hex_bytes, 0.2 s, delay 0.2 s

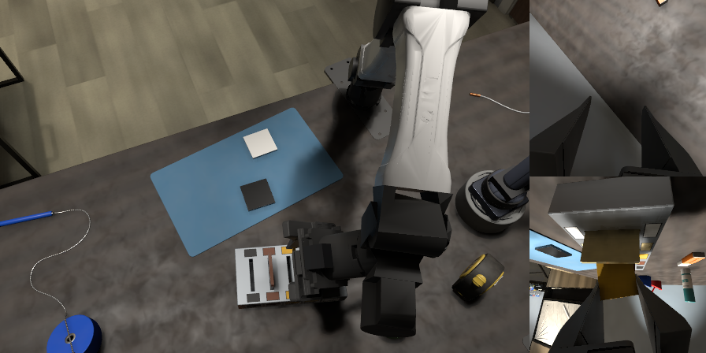R 47 638 175, -74 66 7, 9 20 -98, 49. L 194 560 -137, -50 86 -10, 52 38 77, 75. Camera 714, 0 89 45, 100 0 0

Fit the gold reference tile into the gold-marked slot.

7F88108108078017FD7B1800800800800800800000
